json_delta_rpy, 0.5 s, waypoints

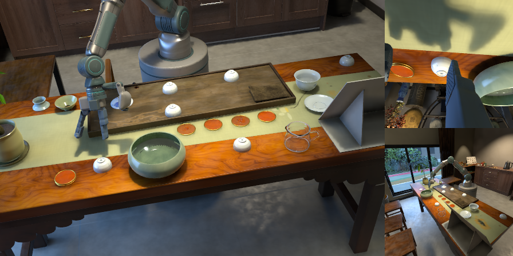R 479 -536 48, 44 -16 -88, 53 84 11, 84. Base. Camera 1690 -800 977, -70 36 -61, 50 86 -6

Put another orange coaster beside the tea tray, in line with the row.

{"arm": {"position": {"x": 72.7, "y": -138.4, "z": -1.9}, "rotation": {"roll": -1.4, "pitch": -2.0, "yaw": -3.9}}}
